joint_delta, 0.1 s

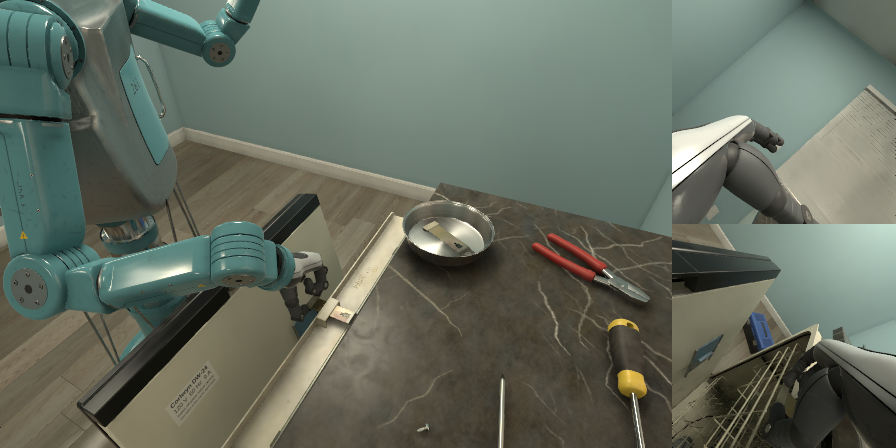R joints -9 25 31 109 58 -79 -66, 363 -426 5, 17 -16 -97, 70 71 1, 15, tips 17 26 107, 17 66 108, 6 45 62. L joints 56 19 -6 100 76 -57 67, 566 111 507, 1 -100 9, -100 -2 -8, 96, tips 15 12 123, 21 -106 124, 4 -106 125. Torso joints 357. Camera 293 -885 546, 19 76 -62, 96 -28 -4

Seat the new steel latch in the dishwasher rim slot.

R503502495492498499501485t500504497i501493497m500499501
